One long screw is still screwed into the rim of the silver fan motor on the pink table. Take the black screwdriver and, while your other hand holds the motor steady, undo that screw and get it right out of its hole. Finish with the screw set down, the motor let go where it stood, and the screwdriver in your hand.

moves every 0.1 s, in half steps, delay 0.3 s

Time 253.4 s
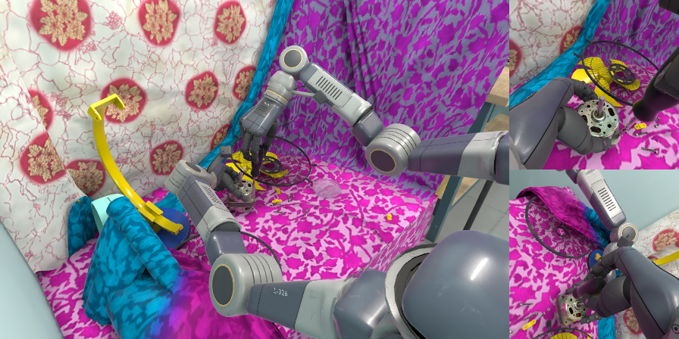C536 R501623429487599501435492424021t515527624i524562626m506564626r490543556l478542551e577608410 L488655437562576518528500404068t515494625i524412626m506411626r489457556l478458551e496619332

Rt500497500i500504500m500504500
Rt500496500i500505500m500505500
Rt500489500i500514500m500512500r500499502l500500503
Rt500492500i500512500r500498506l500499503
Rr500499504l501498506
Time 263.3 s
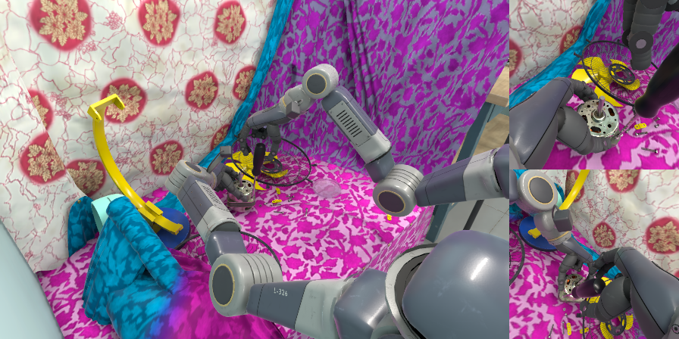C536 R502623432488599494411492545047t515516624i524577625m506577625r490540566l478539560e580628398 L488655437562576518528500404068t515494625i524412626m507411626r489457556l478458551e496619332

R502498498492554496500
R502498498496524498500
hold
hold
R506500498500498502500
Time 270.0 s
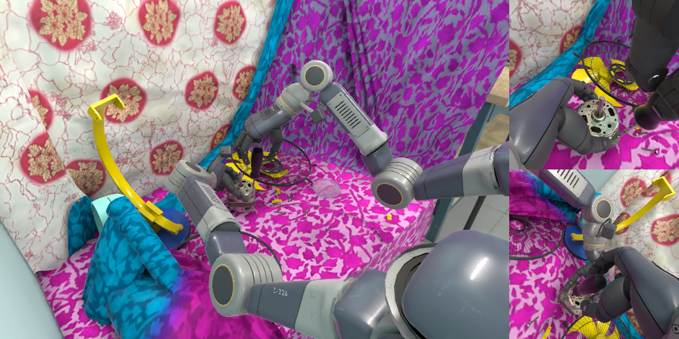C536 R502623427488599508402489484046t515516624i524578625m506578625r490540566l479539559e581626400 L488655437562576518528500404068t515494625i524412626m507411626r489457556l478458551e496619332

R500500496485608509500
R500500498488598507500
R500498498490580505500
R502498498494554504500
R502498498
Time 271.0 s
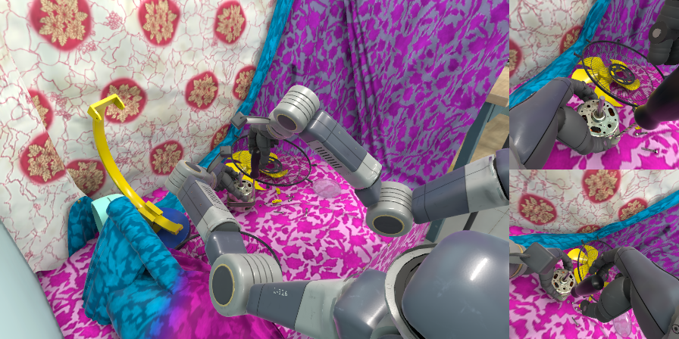C536 R502623427486599508475488596046t515516624i524578625m506578625r490540566l479539559e572628385 L488655437562576518528500404068t515494625i524412626m507411626r489457556l478458551e496619333

R496498500498500496500
R496498500498500496500
hold
hold
Rt500503500i500496500m500496500
Rt500511500i500489500m500488500
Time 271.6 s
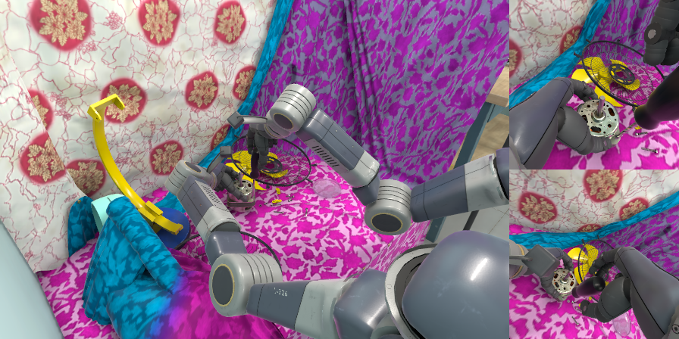C536 R501623427489599507474490596046t515516624i524578625m506578625r490540566l479539559e570627385 L488655437562576518528500404068t515494625i524412626m507411626r489457556l478458551e497619333

Ri500489500m500488500
Rt500510500i500490500m500493500
Rt500502501i500496501m500496500
Rt500497500i500501500m500499500
Rt501510497i499495498m500494497r500500499l500500499
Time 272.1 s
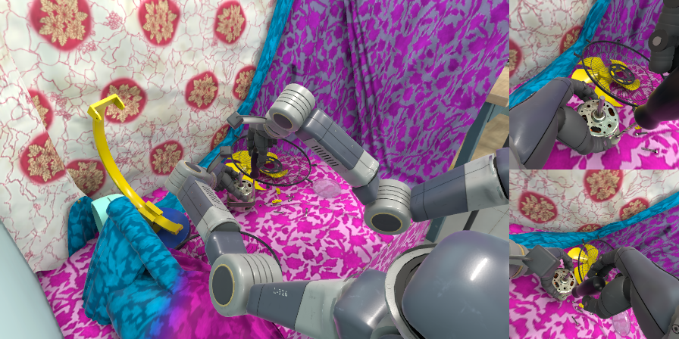C536 R501623427489599508474490596027t515526624i524568625m506567625r490540566l479539559e570627385 L488655437562576518528500404068t515494625i524412626m507411626r489457556l478458551e496619332

Rt503522493i498490496m499489495r500500497l500500497
Rt502520494i498489497m499489496
Rt502519495m499489497r500500497
Rt501519494i499490498m500488496r500500497l501501498
Ri499491498m500489496l501501498
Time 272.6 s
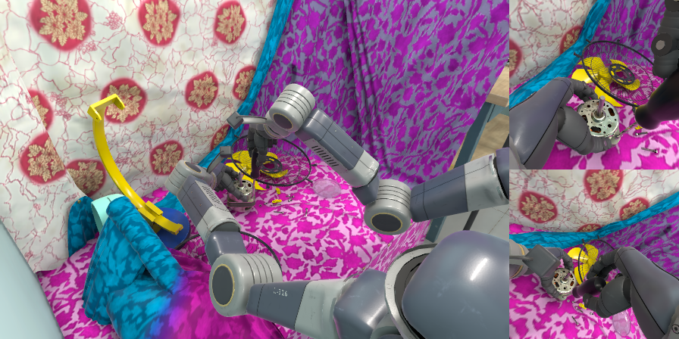C536 R501623427489599507474490596021t515529623i524564624m506564624r490540564l479539557e570627385 L488655437562576518528500404068t515494625i524412626m507411626r489457556l478458551e497619333

Rt501517495i499493498m500491496r500500497l501501498
R500498500500496498500t500513496i499495498m500492497r500500497l500500498
R492498506498472492500t500511497i499496499m500493498l500500498
R485498511497444486500t500510498i499497499m500494498r500501497l500500498
R485498511495420484500l500501498
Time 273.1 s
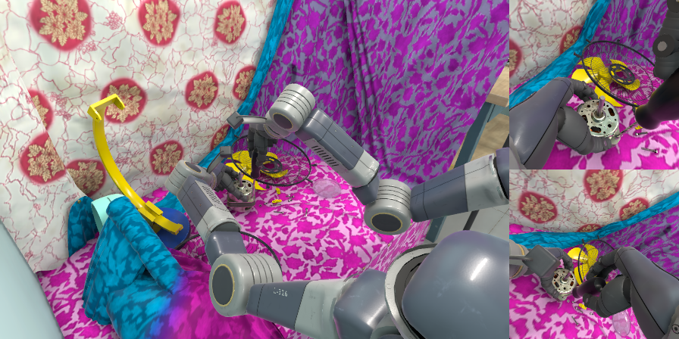C536 R501623427489599508474490596020t515528624i524563625m506563625r490540560l479540554e570627385 L488655437562576518528500404068t515494625i524412626m507411626r489457556l478458551e496619332

R487500509495402486500t500512497i499495499m500493497
R494500508496392492500r499501499
R498500504498390496500t499513497l500501499
R502500500500392500500t499512497r499501499
R508500500500392504500i499496499r500502499
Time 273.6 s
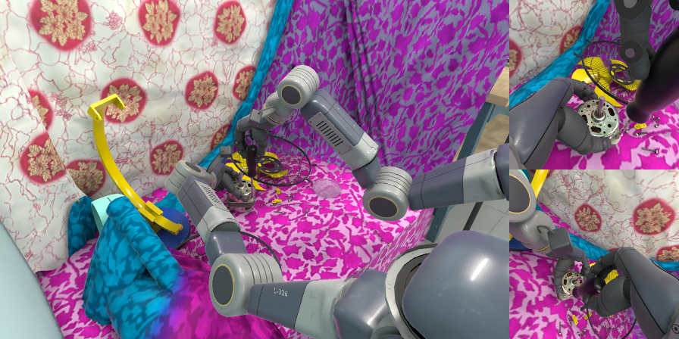C536 R497622429500600501418500557021t515528624i524563625m506563625r490541557l478541551e572624392 L488655437562576518528500404068t515494625i524412626m507411626r489457556l478458551e497619333

R516502499501392510500t500511497m500494498
R520502497505394514500t500510497i499497499
R522502497507410514500
R522502499505430514500t499509498
R514502499504460508500t499511498i500496499m500493498
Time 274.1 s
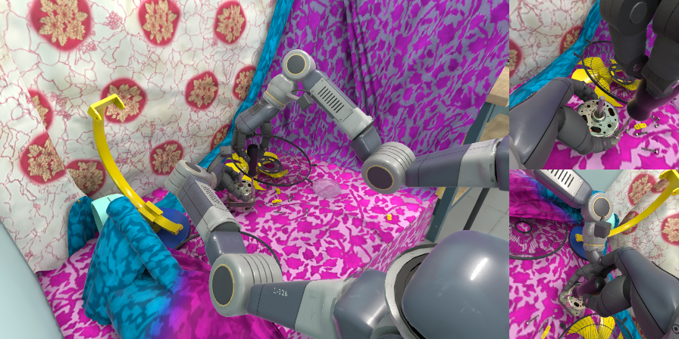C536 R499622430496600501409496458021t515528624i523563625m506564625r490543556l478542551e574615403 L488655437562576518528500404068t515494625i524412626m507411626r489457556l478458551e496619332

Rt500513496i500495498m500492497
Rt500512497i500496499m500493498
Rt500512497i499496499m500493497
R502500498t500509498i499497499m500494498
Rt500503499i500499499m500498499
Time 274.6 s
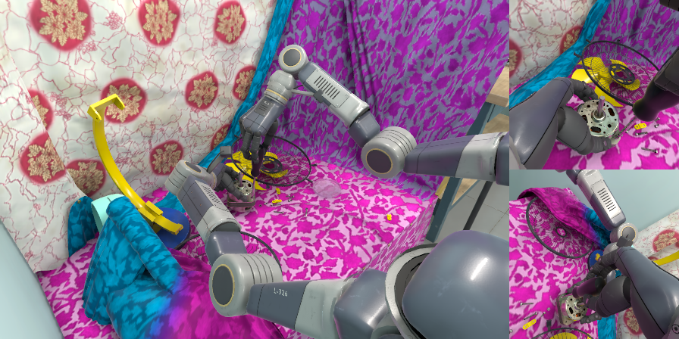C536 R501623430487599501435492424021t514528624i524563625m506564625r490543556l478542551e573607408 L488655437562576518528500404068t515494625i524412626m507411626r489457556l478458551e496619332

Rt500499500i500501500m500501500
Rt500498500i500502500m500502500
Rt500497500i500503500m500503500
Rt500496500i500505500m500504500
Rt500490500i500511500m500512500r500498504l500498504
Rt500492500i500510501r500499503l500499503
Ri500508501r500498507l501498506
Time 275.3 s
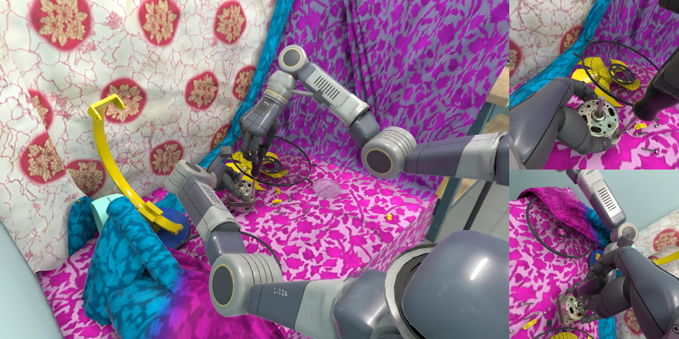C536 R502623430487599501435492424025t514525624i524565625m506566625r490543556l478542551e573607407 L488655437562576518528500404068t515494625i524412626m507411626r489457556l478458551e496619332

Rr500499504l501499503
Rt501499500r500500504l500500502
Rr500500502l500500502
Rr500500502
Rr500500502
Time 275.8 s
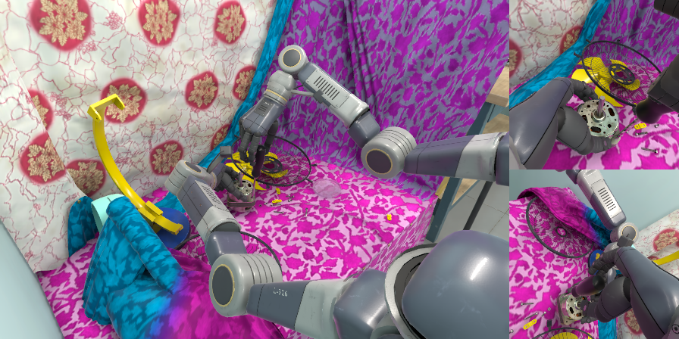C536 R501623430487599501435492424046t514516624i524577626m506578625r490541562l479540556e573607407 L488655437562576518528500404068t515494625i524412626m507411626r489457556l478458551e496619332

Rr500500502l500500502
Rr500499501
Rr500499501
R502498498498504502500l501500501
R504498498496528502500
R506498498494554500500
R506500498490580499500
R504500498486598501500 Lt504457491i498521498
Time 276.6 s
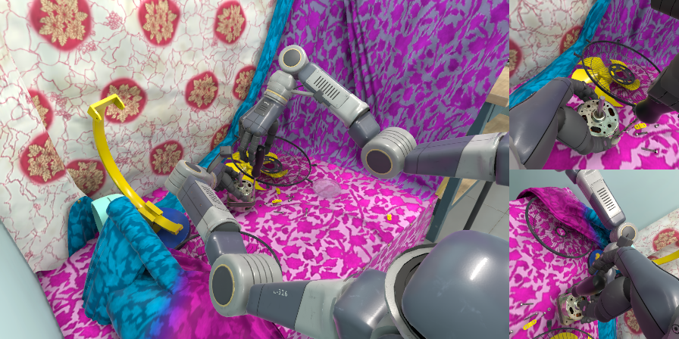C536 R501623430487599500434492425047t515516624i524577626m506578625r490540566l478540559e574608407 L488655437562576518528500404068t515494625i524412626m507411626r489457556l478458551e496619332

R502498498486606503500
R502498498486608501500
R500498496484608501500
R500498496484606501500
R500498498486606501500
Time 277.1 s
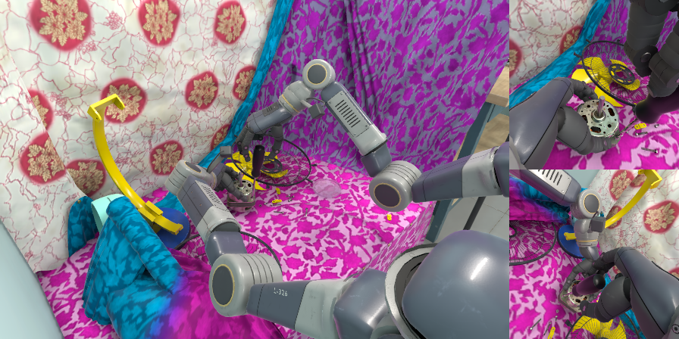C536 R502623430487599501401487494047t515516624i524577626m506578625r490540566l479539560e579626398 L488655437562576518528500404068t515494625i524412626m506411626r489457556l478458551e496619332

R500498498486604501500
R500498498488590499500
R500498498490570499500
R502498498496538500500
R502498498498512500500
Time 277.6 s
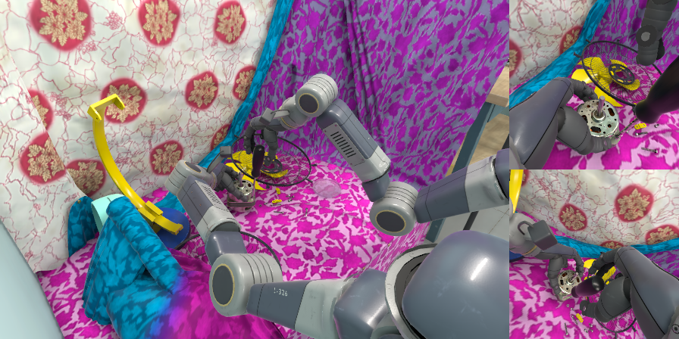C536 R502623430485599500444492583047t515516624i524577626m506578625r490540566l479539560e575630387 L488655437562576518528500404068t515494625i523412626m506411626r489457556l478458551e497619333

hold
hold
Rt500504501i500495500m500496500
Rt500512501i500487500m500488500
Rm500488500
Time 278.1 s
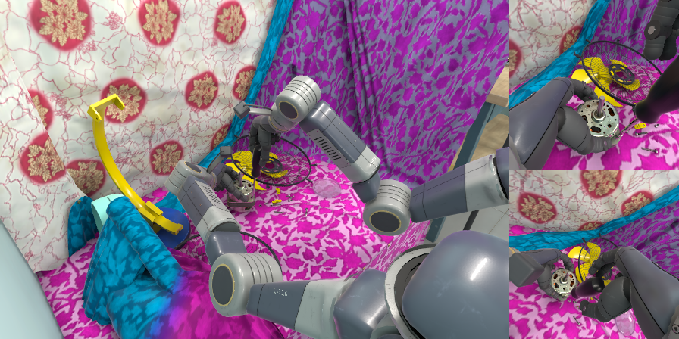C536 R502623430485599500474496597047t515516624i524577626m506578625r490540566l479539560e570627385 L488655437562576518528500404068t515494625i524412626m506411626r489457556l478458551e497619333

Rt500510500i500493500m500493500
Ri500497500m500496500
Rt501507498i499495499m500498499r500500499l500500499
Rt501509497i499493498m500496498r500500497l500500497
Rt501508497m500497498
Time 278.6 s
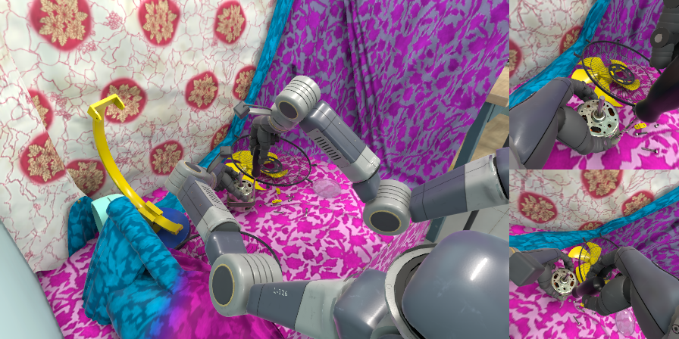C536 R502623430485599500474496596025t515527625i524566626m506566625r490540566l479539560e570627385 L488655437562576518528500404068t515494625i524412626m506411626r489457556l478458551e497619333

Rt501510498i499491498m500495499r500500497
Rt501511497m500495499r500500497l501501498
Rt501513497l501501498
Rt501512497r500500497l501501498
Rt501510498i498494498m500496499r500500497l500500498
R500498498502496498500t501508498i499495498m500497499l500500498
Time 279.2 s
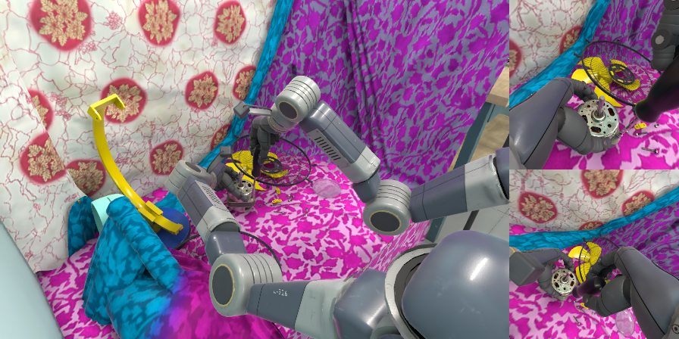C536 R502623430485599500474496596021t515528624i525564626m506564625r490540562l479540557e570627385 L488655437562576518528500404068t515494625i524412626m506411626r489457556l478458551e496619332

R490498499505472490500t501507499i499496499m500498500r500501498l500500498
R480498499505444482500t501506499
R478498499505420482500r499502500
R482498501505402486500t501505499i499496499m500498499l500500501
R490500501502392492500r500500502
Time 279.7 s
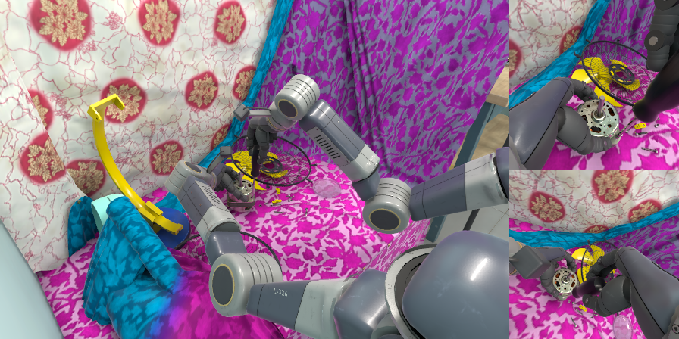C536 R500623430490600500459496591022t515528624i524564626m506565625r490541558l479541553e570626386 L488655437562576518528500404068t515494625i524412626m506411626r489457556l478458551e497619333

R496500500500392496500t500504499i499497499m500499499l500500502
R502500500500392500500r500499502
R506500502500390504500
R514500505497392510500t500507498i499496499m500498499
R520500507495396514500t501509498i499495499m500497499r500501499l501500499
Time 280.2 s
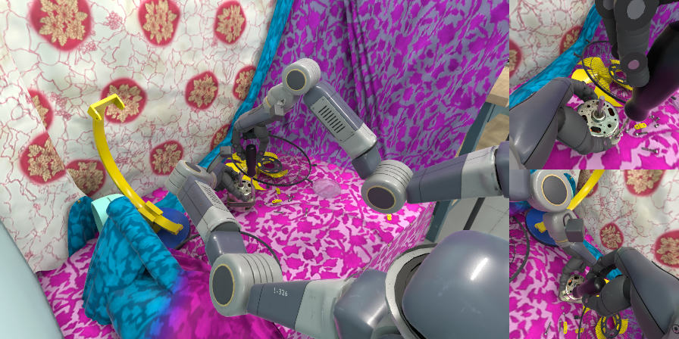C536 R497622430501600500402501519022t515527625i524564626m506565625r490541560l478541554e572621395 L488655437562576518528500404068t515494625i524412626m506411626r489457556l478458551e497619333

R520500509497410518500t501510498m500496499r500501498l500500498
R518500509497430516500t501511498i499494499m500495499r500501497
R512500503499462510500i499494498l500501498
R506500498500488504500t500509498m500496498r500501498l500501498
Rt500507498i499495498m500497498r500501498
